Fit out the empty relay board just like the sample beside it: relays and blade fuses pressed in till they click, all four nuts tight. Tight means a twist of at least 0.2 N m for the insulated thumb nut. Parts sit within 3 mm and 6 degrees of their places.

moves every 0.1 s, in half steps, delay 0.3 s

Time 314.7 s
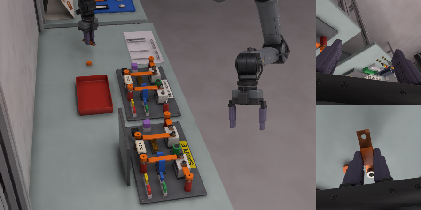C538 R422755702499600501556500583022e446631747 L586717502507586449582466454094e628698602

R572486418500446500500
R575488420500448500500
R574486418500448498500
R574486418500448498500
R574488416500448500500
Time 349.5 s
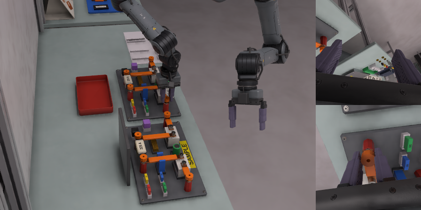C538 R520755586500600500402500482026e469659632 L586717502507586449582466454094e628698602

R502500502500602500500e500502502
R502500502500604500500e500498498
R504500501500604500500e499492494
R504500501500602500500e500500500
R504500499500602500500e502500500
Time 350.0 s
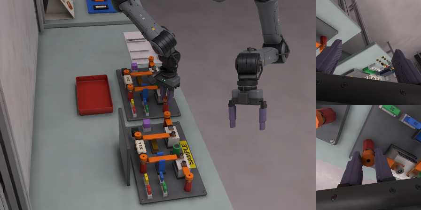C538 R520755586500600500430500571026e469660633 L586717502507586449582466454094e628698602

R504500499500602500500e502500500
R504500499500602500500e500500500
R504500499500604500500e500498498
R504500499500604500500e502502500
R504500499500602500500e502498498
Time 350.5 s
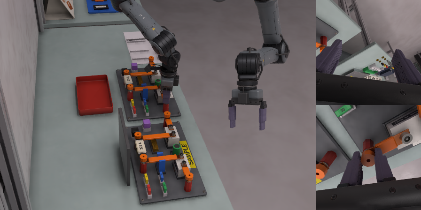C538 R519755586500600500520500598026e469660632 L586717502507586449582466454094e628698602

R504500498500602500500e502500500
R504500498500604500500e502500500
R504500498500604500500e500498498
R502500498500602500500e500502500
R502500498500602500500
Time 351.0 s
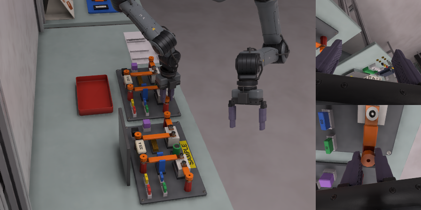C538 R520755587500600500596500528026e469660633 L586717502507586449582466454094e628698602

R502500498500596500500
R502500498500560500500
hold
hold
R502500498500500500500
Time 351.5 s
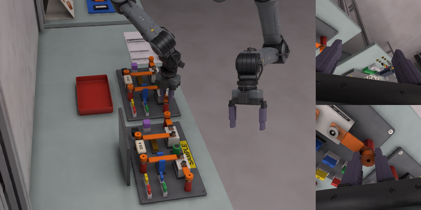C538 R520755587500600500586500449026e470663634 L586717502507586449582466454094e628698602

hold
R502500498500500500510
R502500498500500500505
hold
hold
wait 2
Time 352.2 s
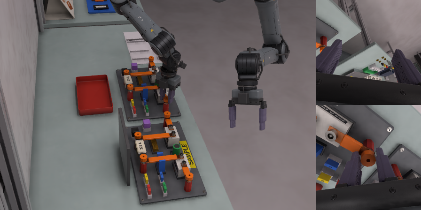C538 R520755586500600500584500446036e470664635 L586717502507586449582466454094e628698602

R500500500500492500500
R500500500500456500500e495482491
R500498500500418500500
R498498500500400500500
R500500500500398500500
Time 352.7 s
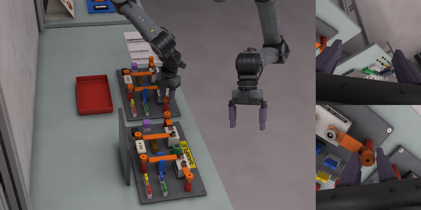C538 R520755586500600500588500452031e470664635 L586717502507586449582466454094e628698602

R500500500500398500500e499464480
R500500500500396500500
R500500500500396500500
R500500502500398500500e503464479
R500500500500398500500
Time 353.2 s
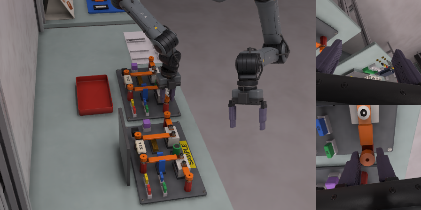C538 R520755586500600500590500543031e469656630 L586717502507586449582466454094e628698602

R500500498500398500500
R500500500500398500500e505478489
R500498500500396500500e503486494
R500500500500396500500e501494496
R500500500500398500500e500502500
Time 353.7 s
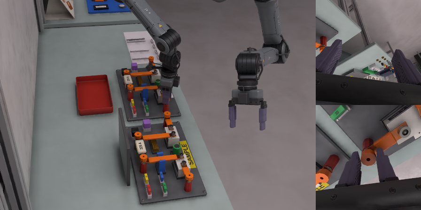C538 R520755586500600500505500600031e471645624 L586717502507586449582466454094e628698602

R500500500500398500500e497506504
R498500500500398500500e498502502
R498500502500398500500e500500500
R500500500500398500500e500498500
R500500500500396500500e502498498
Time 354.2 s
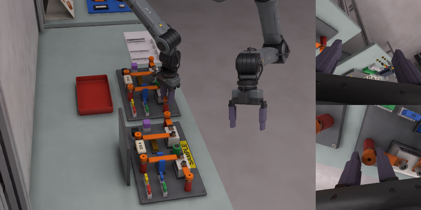C538 R520755586500600500426500567031e471645624 L586717502507586449582466454094e628698602

R500500500500396500500e498498500
R500500500500398500500e498504502
R500500500500398500500e498504502
R500500500500396500500e502496498
R500500500500404500500e500500500
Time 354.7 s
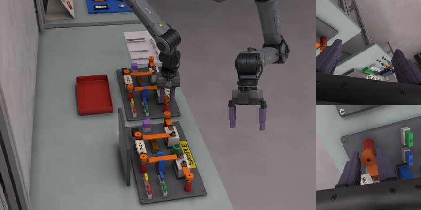C538 R520755586500600500403500475031e471645624 L586717502507586449582466454094e628698602

R500500500500442500500
R500500500500480500500
hold
hold
R500500500500500500469
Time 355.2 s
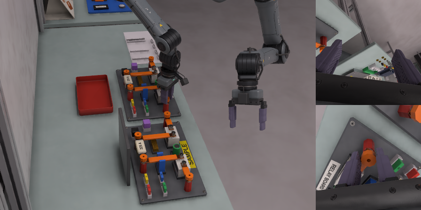C538 R520755586500600500446500416031e471645624 L586717502507586449582466454094e628698602

hold
hold
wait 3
R500500500500508500500
R500500500500544500500
R500500500500582500500
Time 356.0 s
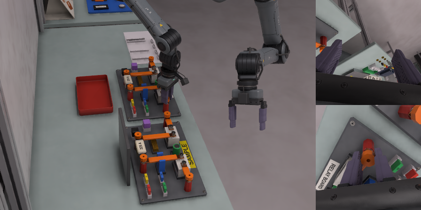C538 R520755586500600500447500415026e471645623 L586717502507586449582466454094e628698602

R502500500500600500500
R502500500500602500500
R502500502500602500500
R502500502500602500500
R502500502500602500500
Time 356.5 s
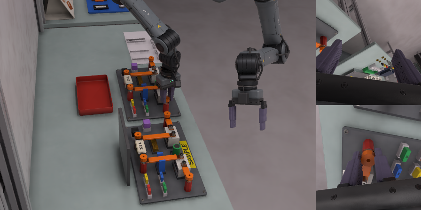C538 R520755586500600500411500453026e470650626 L586717502507586449582466454094e628698602

R502500502500604500500
R502500502500604500500e501516510
R502500502500602500500e500500500
R504500501500602500500e500500500
R504500501500602500500e500498500
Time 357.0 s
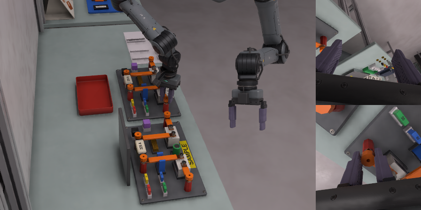C538 R520755586500600500412500548026e469660632 L586717502507586449582466454094e628698602

R504500499500602500500e500500500
R504500499500602500500e500502500
R504500499500604500500e500500500
R504500499500604500500e500502502
R504500499500602500500e500498500
